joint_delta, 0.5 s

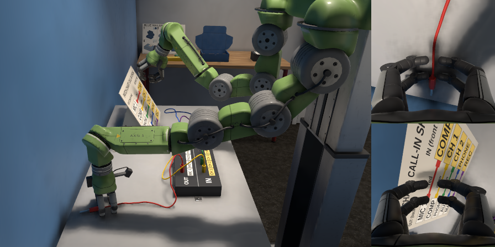R joints 27 -1 64 74 52 -135 -172, 551 -433 259, 46 -21 -87, -87 -31 -38, 15, tips 18 -16 130, 18 16 131, -18 16 130, -18 -16 131. L joints -6 38 21 26 33 -104 -32, 647 135 -3, 0 0 -100, -34 94 0, 15, tips 18 16 130, 18 -15 130, -18 -15 130, -18 16 130. Torso joints 708. Base. Camera 452 921 678, -6 -90 -43, -100 5 3

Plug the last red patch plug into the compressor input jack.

R500501500499500500500499t500500500i500500500m500500500r500500500 L500500499500500501499487t500493500i500508500m500508500r500493500 B500500500
